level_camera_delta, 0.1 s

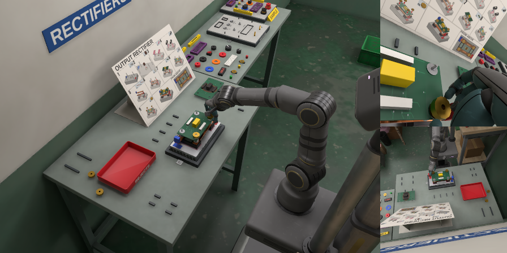R 86 928 977, 1 100 -1, -38 1 93, 21, tips 13 16 90, 14 63 91, 5 36 62. Base. Camera 1032, 0 71 71, 100 0 0

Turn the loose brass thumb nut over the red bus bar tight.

R499499502501455501499t501501500i500500500m500500500 B500500500
